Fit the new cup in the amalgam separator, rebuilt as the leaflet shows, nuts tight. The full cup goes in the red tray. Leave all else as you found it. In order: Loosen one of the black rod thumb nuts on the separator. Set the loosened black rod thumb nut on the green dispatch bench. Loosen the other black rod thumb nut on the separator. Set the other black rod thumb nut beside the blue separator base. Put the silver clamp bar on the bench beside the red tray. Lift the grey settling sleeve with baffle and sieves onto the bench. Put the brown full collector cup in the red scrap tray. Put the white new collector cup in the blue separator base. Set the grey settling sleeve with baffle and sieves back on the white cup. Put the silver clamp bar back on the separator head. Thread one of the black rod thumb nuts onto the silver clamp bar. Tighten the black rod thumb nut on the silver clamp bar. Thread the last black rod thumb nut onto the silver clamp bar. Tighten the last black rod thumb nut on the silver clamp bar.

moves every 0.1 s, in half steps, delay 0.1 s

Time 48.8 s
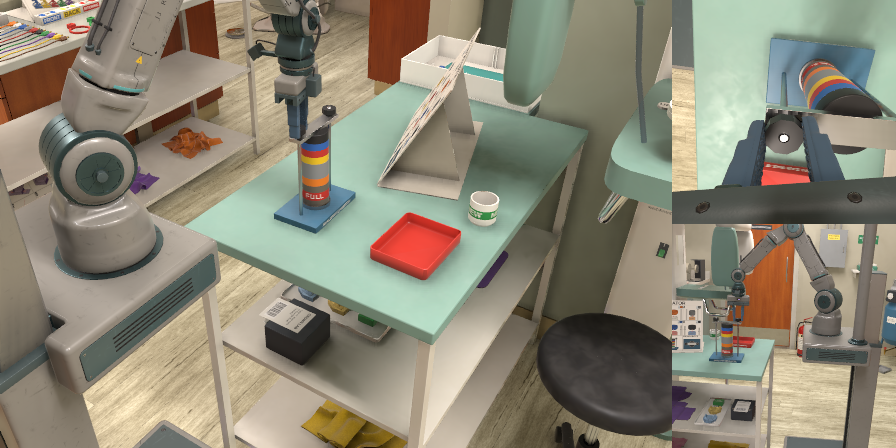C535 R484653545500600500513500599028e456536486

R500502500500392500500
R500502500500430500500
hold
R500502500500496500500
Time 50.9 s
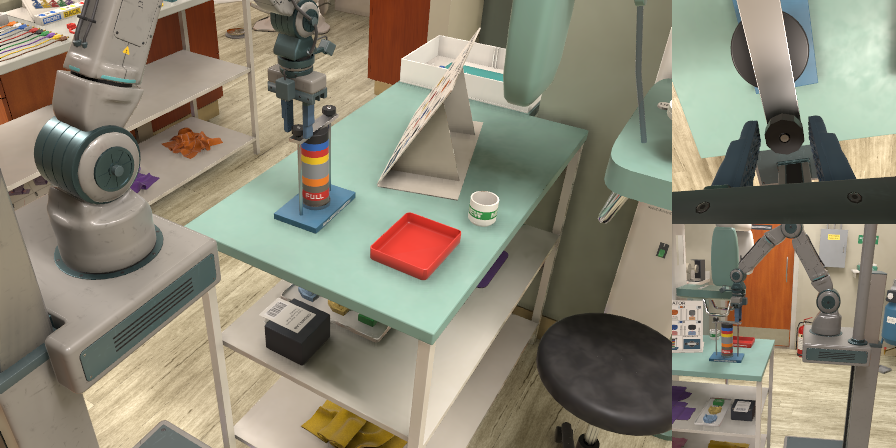C535 R484653545500600500573500432038e443535496

R500500500502618499500
R500500500500618500500
R500500500500618500500
R500500500500616500500
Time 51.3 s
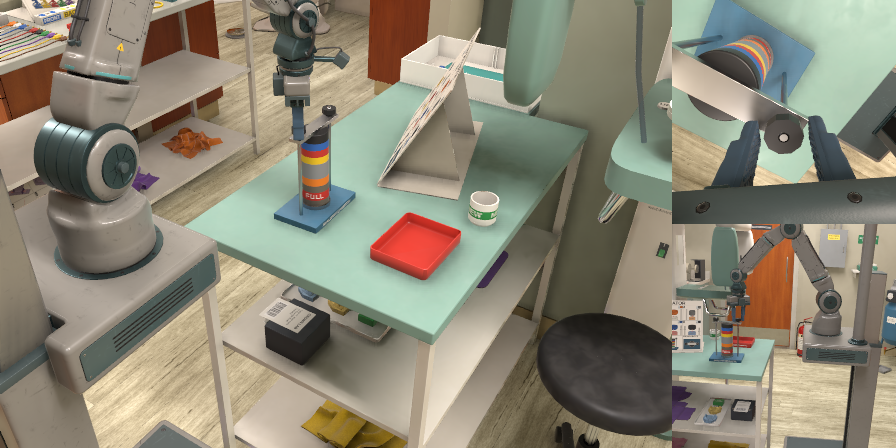C535 R484653546500600500485500401038e437536500

R499500498500616500500
R500500500500618500500
R500500500500618500500
R500500500500616500500
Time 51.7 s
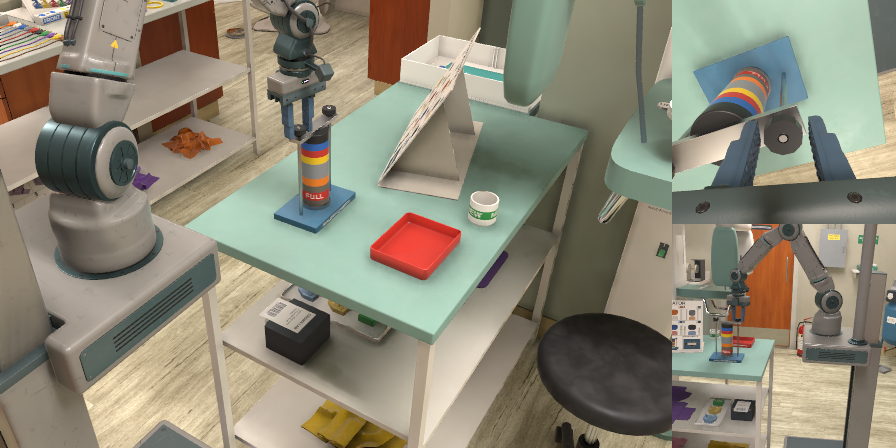C535 R484653546500600500415500447038e432537505

R500500500500616500500
R500500500500618500500
R500500500500610500480
R499500498499570498500
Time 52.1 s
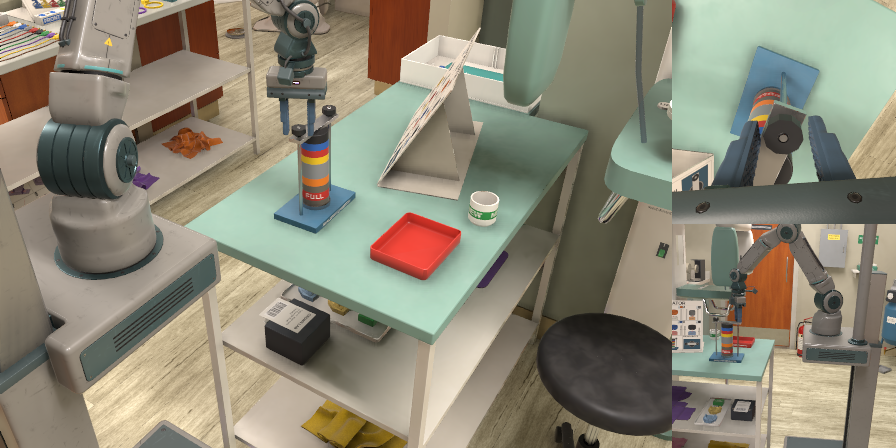C535 R484653546500600500404500530038e426539510

hold
hold
R500500500500492500500
R500500500500450500500
